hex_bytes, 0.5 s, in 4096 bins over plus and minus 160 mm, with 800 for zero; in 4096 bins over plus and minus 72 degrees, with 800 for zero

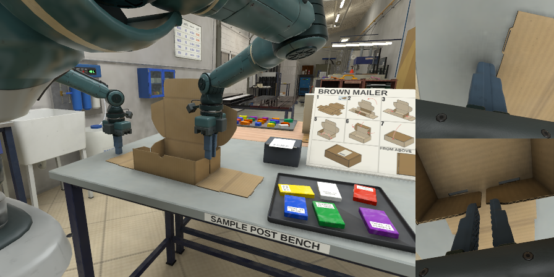R 9 224 678, -1 100 2, 49 -1 87, 15. L -352 280 884, -2 100 1, 87 2 -49, 0. Base. Camera 1157, 0 25 97, 100 0 0

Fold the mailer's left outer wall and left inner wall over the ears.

809802802800800800D97805883846800800800FF7800800800
